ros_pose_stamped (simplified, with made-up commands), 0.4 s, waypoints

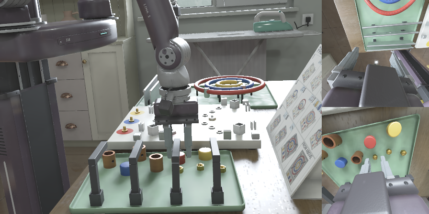R 473 -158 55, 1 0 -100, 94 34 1, 32. L 174 529 251, 0 0 -100, 0 -100 0, 94. Base. Camera 767 -855 383, -41 87 -28, 91 41 -7
right_pose: {position: {x: 0.4731, y: -0.1578, z: 0.0548}, orientation: {x: 0.573, y: 0.819, z: 0.004, w: 0.002}}
right_gripper: {position: 0.0318}
left_pose: {position: {x: 0.1737, y: 0.5289, z: 0.2515}, orientation: {x: 1.000, y: 0.000, z: -0.001, w: 0.001}}
left_gripper: {position: 0.0940}
base: {forward: 0.0000, left: 0.0000, turn_left: 0.000}

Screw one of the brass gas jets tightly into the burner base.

right_pose: {position: {x: 0.4709, y: -0.1570, z: 0.0162}, orientation: {x: 0.573, y: 0.819, z: 0.001, w: -0.002}}
left_pose: {position: {x: 0.1738, y: 0.5288, z: 0.2515}, orientation: {x: 1.000, y: 0.000, z: -0.001, w: 0.000}}
base: {forward: -0.0001, left: -0.0002, turn_left: 0.000}
